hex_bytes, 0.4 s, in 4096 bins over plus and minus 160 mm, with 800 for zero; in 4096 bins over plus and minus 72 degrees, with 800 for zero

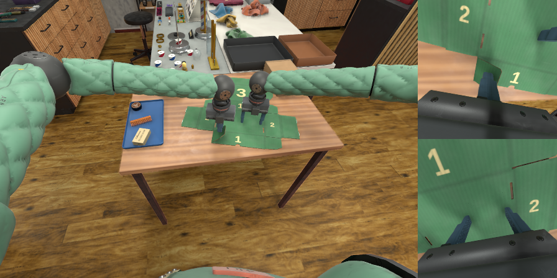R 201 652 650, 0 100 0, 99 0 -14, 76. L 47 615 566, 1 100 0, 99 -1 -15, 0. Head -5 50. Camera 667, 0 77 64, 100 0 0

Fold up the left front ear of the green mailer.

7FD7FE7FC8008008004F2A4F5EB67C800800800FFF800800
